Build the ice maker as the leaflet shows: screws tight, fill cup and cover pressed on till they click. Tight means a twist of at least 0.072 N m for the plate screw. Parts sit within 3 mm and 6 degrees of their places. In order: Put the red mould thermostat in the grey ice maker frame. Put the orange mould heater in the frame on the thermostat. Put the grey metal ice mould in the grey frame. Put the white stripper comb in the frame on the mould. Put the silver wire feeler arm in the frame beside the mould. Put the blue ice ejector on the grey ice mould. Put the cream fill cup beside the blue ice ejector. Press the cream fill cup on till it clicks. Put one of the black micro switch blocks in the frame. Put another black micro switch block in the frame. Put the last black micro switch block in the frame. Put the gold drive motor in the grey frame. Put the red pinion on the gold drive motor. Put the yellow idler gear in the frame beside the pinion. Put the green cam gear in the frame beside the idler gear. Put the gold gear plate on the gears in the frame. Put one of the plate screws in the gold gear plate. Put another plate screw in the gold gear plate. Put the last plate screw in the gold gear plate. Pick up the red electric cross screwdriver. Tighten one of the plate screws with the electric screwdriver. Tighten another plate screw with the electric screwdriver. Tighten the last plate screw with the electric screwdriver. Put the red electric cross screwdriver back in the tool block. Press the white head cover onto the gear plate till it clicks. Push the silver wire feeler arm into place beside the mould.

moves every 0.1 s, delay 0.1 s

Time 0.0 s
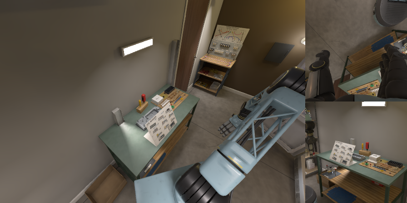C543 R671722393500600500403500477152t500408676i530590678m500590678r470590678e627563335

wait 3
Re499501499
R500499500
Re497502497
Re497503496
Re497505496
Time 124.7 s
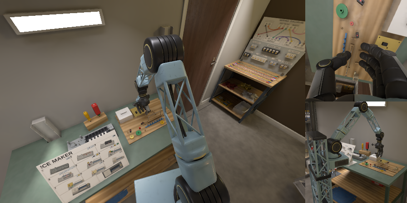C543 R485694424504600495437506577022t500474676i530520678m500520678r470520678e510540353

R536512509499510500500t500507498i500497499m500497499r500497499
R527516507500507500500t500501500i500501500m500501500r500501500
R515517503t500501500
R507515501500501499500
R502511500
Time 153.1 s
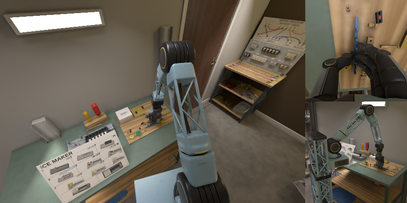C543 R505721417495600506447492585000t500487676i530510678m500511679r470511678e522547364

R493470498501497500500
R485462495500492500500
R471458490500484500500
R459460486500476500500
R451469484500470500500e491484479
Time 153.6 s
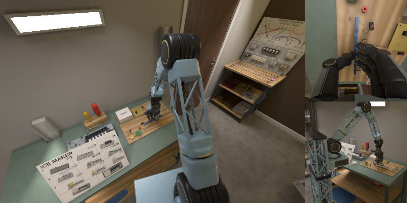C543 R499707416494600506439491578000t500487676i530510678m500511678r470511677e523538355

R451478484500467500500e492492487
R453486486499466500500e495498495
R456490486499465500500e498501501
R458493487500466500500e498504504
R458495487500466500500e497505506
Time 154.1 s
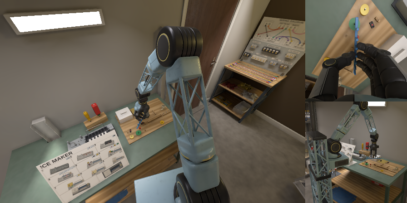C543 R475695408492600502406492533000t500487676i530510678m500511678r470511677e519533349

R460497487500466500500e497508508
R461498488500465501500e496509510
R462499488500466501500
R462499488499466500500
R462499488500466500500
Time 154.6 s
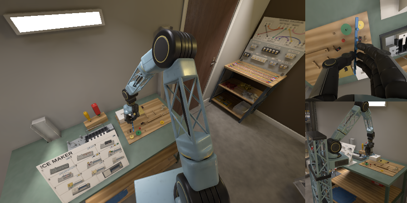C543 R455694401492600498404492473000t500487676i530510678m500511678r470511677e517537352

R462500488500466501500
R462500488500466501500
R462500488500466500500
R461500488500466500500
R461500487500466500500
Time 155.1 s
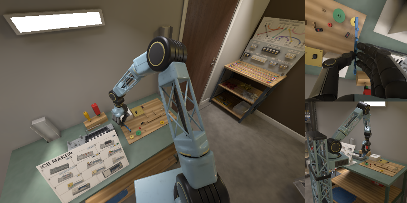C543 R433694394495600493442492419000t500487676i530510678m500511678r470511677e510546360

R460500487500466501500
R459500487500466501500
R457500486500466500500
R456500485500466500500
R454501484500467500500
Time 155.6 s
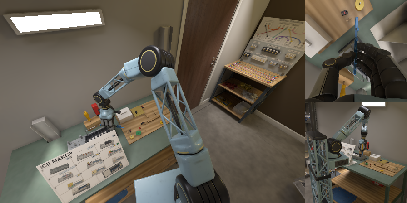C543 R415693388499600491492491401000t500487676i530510678m500511678r470511677e502555364

R454502485501468500500m500487495
R456504485501471500500
R459507486500476501500
R467512489500482501500
R475515492500487501500
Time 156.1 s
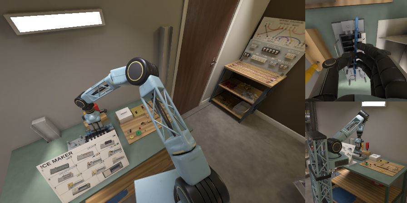C543 R393695381504600492544491410000t500487676i530510678m500511679r470511677e487567366

R485515495501492500500
R494514497
R499510500
R501506500
R500502500
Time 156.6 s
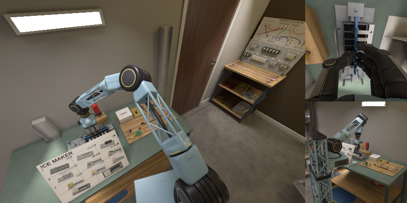C543 R385702379505600493555491417000t500487676i530510678m500511679r470511677e480575366

hold
hold
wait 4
R501502502499499499500
R501503503498499498500
R501504503
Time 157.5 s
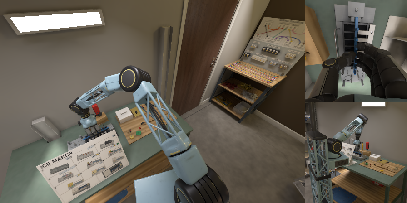C543 R385703379506600492555491417000t500487676i530510678m500511679r470511677e480576366

hold
R501501500
hold
hold
hold
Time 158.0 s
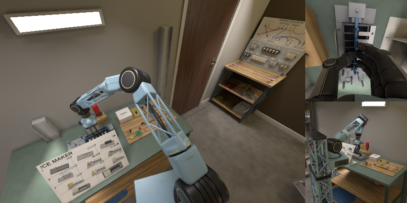C543 R386704380507599492555489417000t500487676i530510678m500511679r470511677e479577367

Rt500517492m500486494
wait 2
R500500499
hold
R499501499
R500502500
R500502500
R500502501
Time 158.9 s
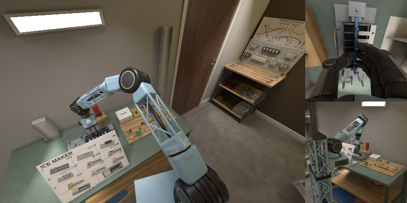C543 R385705379507599492555489417000t500487676i530510678m500510679r470511677e479578367

R500501500
R501502499
R501501498
R501501499
R500502500
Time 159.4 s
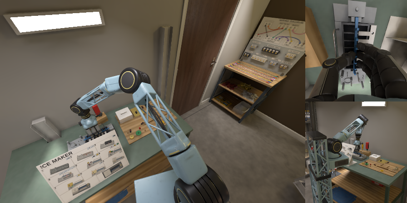C543 R385706379507599492555489417000t500487676i530510678m500510679r470511677e479578367

R500504501
R500505501
hold
R500501500
R500500500
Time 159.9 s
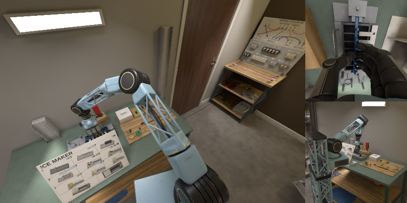C543 R385708379507599492555489417000t500487676i530510678m500510679r470511677e478579367

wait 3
Rt500509497i500495498m500493497r500496499
Rt500501500i500499500m500499500r500499500
Rt500499500i500501500m500501500r500501500
hold
Rt500500499i500501499m500501499r500501499
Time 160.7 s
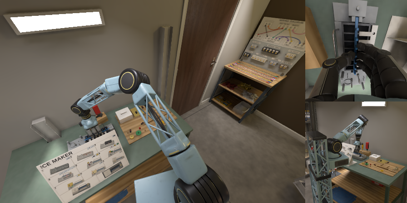C543 R385708379507599492555489417003t500485676i530511679m500512679r470512678e478579367

Rt500499500i500501500m500501500r500501500
Rt500495500i500506500m500505500r500505500
Rt500493499i500509499m500507499r500507500
Ri500506499m500506499r500506500
Rt500497500i500503500m500503500r500502501
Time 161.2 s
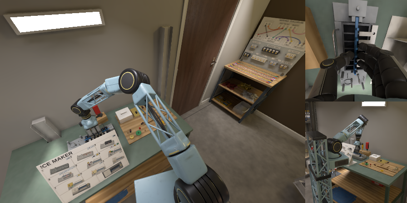C543 R385708379507599492555489417013t500481676i530517678m500517678r470517678e478579367

hold
Rt500501500r500499500
Rt500501500
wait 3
R500496500
R500490500
R500485500
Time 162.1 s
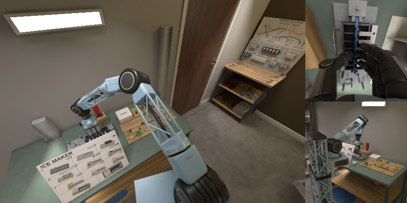C543 R385706379507599492555489417016t500479676i530519678m500519678r470518678e479578367

R501485499
R501488499500500499500
R500492500
R499495500
R500498500
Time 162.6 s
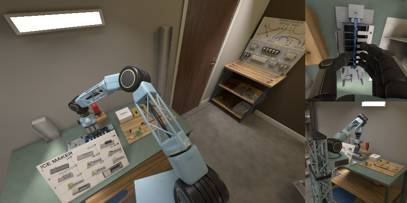C543 R385701379507599492555489417016t500479676i530519678m500519678r470518678e479576366

hold
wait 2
R502493501500501500500t500496500i500503500m500503500r500504500
R505486503t500493500i500507500m500507500r500508500
R516481509500503500500t500490500i500510500m500510500r500511500
R530482517500506500500t500489500i500511500m500511500r500511500
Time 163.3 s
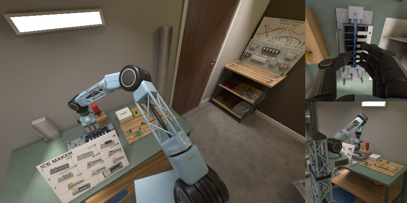C543 R386698380507599492555489417021t500477676i530521678m500521678r470521678e481574365

R544486527500510501500
R553491532500513501500
R558496535500516500500
R559499536500517500500
R559500536500518500500e543487508
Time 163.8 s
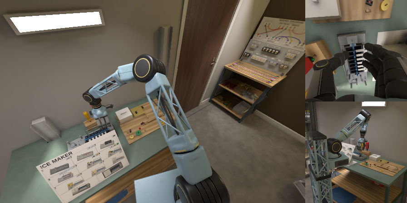C543 R410692394505600491536490407042t500466676i530532678m500532678r470532678e502561369

R560500536500519500500e542488506
R559500535501521500500e540488503
R559500535501521500500e537489501
R559499535501521500500
R560500536500522500500
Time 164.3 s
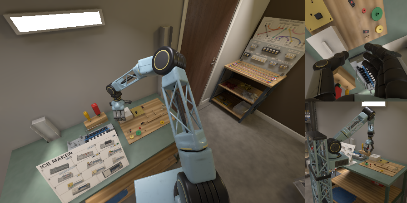C543 R437692411501600491505491401042t500466676i530532678m500532679r470532678e519556371

R559500536500522500500
R559500536500522500500
R559500535501522500500
R559500535501522499500
R559500535501521499500
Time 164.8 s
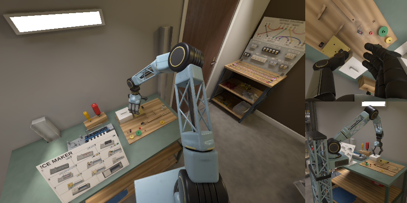C543 R470692430497600492463492407043t500466676i530532678m500532679r470532678e539553371

R558500536501521500500
R559501535501520500500
R559503535501520499500
R558506535501519499500
R557509535501517499500
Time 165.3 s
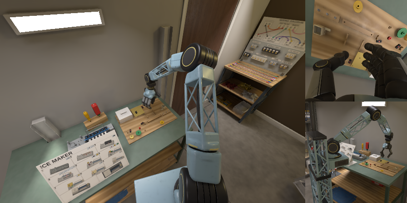C543 R497693447495600494435493424043t500466676i530532678m500532678r470532678e549554372

R556513533501516500500
R553517531501514500500
R544522526501511499500
R534525521501508499500
R522526514
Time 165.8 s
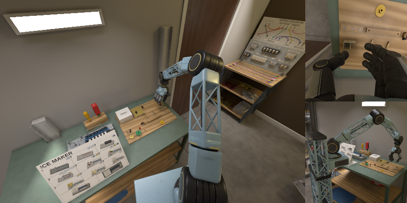C543 R524700463495600496418493444043t500466676i530532678m500532678r470532678e559564377

R514525508501502500500
R507521504
R502517501500501500500
R500510500
R500506499
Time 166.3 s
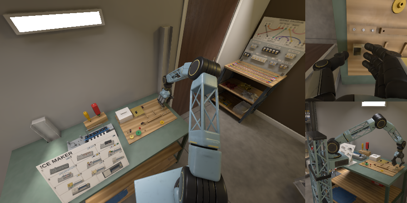C543 R531711467494600497415494448043t500466676i530532678m500532678r470532678e562572381

R500502500
hold
hold
R500500499
hold
